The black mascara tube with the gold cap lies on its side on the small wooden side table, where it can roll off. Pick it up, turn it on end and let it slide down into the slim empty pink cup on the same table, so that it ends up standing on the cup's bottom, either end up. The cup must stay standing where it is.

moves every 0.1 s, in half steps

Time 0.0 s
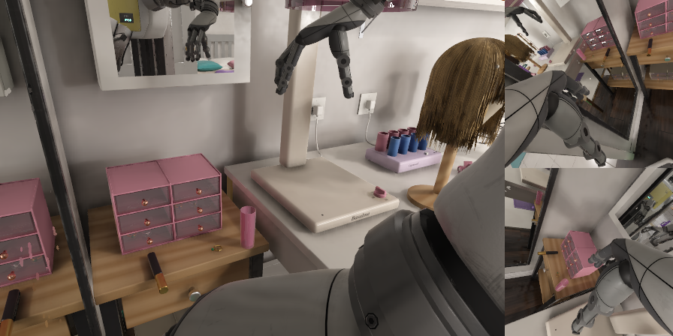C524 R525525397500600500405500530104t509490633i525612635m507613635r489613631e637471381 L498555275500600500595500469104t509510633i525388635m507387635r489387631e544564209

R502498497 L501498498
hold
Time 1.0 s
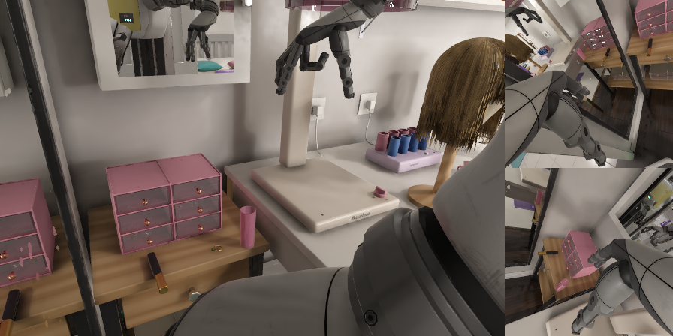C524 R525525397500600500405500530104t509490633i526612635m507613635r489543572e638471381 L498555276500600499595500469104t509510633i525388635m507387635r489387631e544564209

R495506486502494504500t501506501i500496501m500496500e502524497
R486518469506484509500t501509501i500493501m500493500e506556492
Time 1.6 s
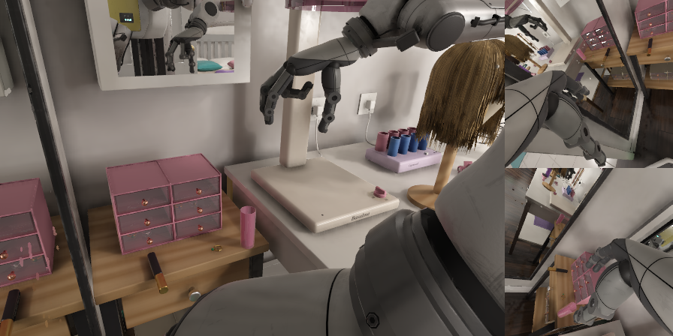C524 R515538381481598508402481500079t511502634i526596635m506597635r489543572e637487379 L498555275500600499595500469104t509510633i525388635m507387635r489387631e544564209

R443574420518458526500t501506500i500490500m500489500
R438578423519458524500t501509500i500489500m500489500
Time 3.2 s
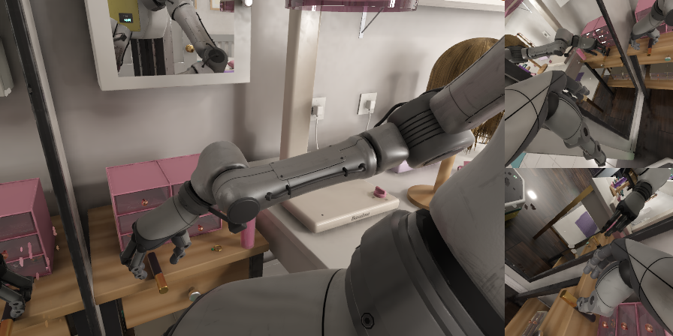C524 R455602367482595527412497452045t514521634i525581635m507582636r489543571e570536374 L498555275500600499595500469104t509510633i525388635m507387635r489387631e544564209

hold
hold
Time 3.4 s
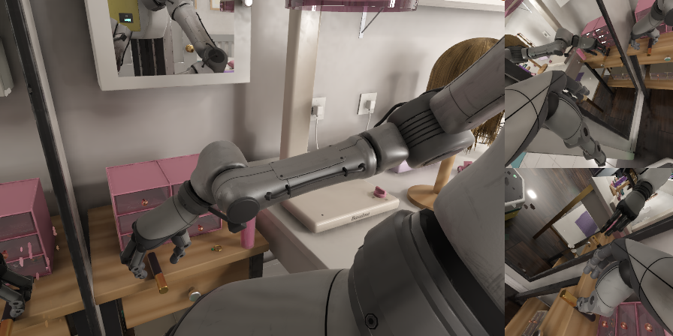C524 R455602367482595527412497452045t514521634i525581635m507582636r489543571e570536374 L498555275500600499595500469104t509510633i525388635m507387635r489387631e544564209

R500498500
hold
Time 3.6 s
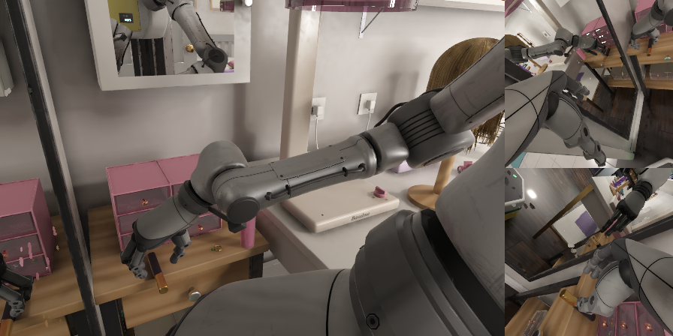C524 R455602367482595527412497452045t514521634i525581635m507582636r489543571e570536374 L498555275500600499595500469104t509510633i525388635m507387635r489387631e544564209

R500504500t500502500i500498500m500498500
R500524507t501505500i500496500m500495500
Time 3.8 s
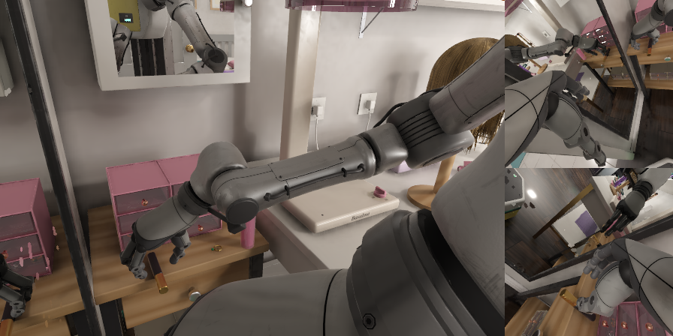C524 R455603368482594527412497452043t514521634i525580635m507581636r489543571e570536374 L498555275500600499595500469104t509510633i525388635m507387635r489387631e544564209

R498546513i500496500m500495500
R496560515i500496500m500496500
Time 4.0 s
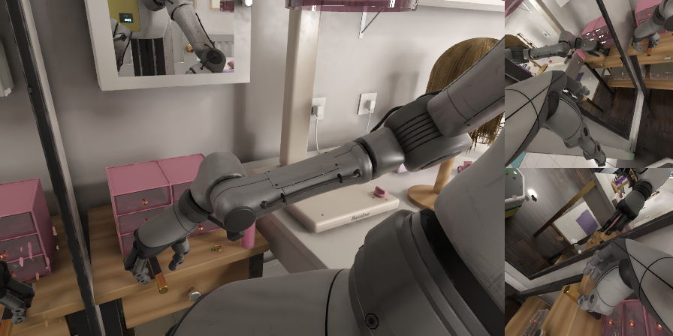C524 R454610369482595527412497452036t514525634i525578635m507577635r489543571e568537373 L498555275500600500595500469104t509510633i525388635m507387635r489387631e544564209

R496560512t501511498i500495499m500494498r500500499
R497546508502500501500t500499500i500499500m500499500r500500501
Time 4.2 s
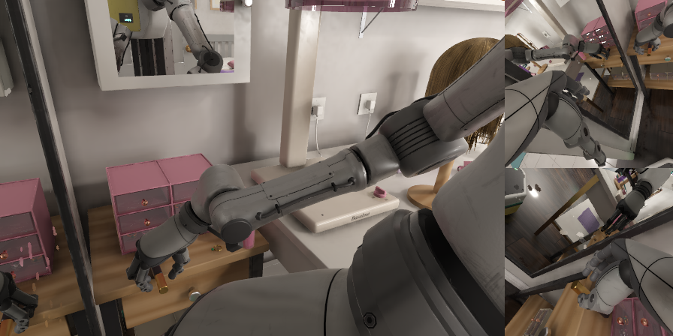C524 R453616371482595527412497452029t515530633i525575635m507574635r489543570e566539371 L498555275500600499595500469104t509510633i525388635m507387635r489387631e544564209

R498530503t500505499i500497500m500496499r501500500
R502514501t499496501i500501501m500502501r500500501
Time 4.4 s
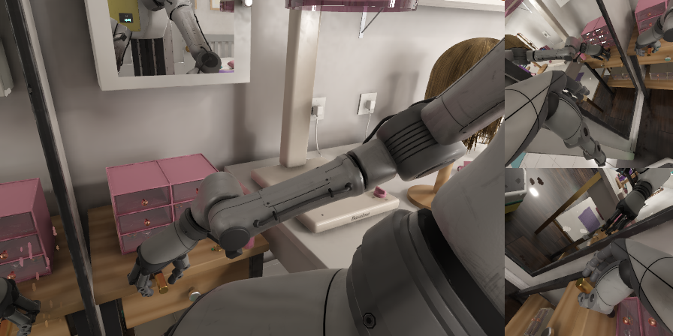C524 R453619371482594528412497452029t515529633i525574635m507573635r489543571e565540369 L498555275500600500595500469104t509510633i525388635m507387635r489387631e544564209

R501502498
hold
hold
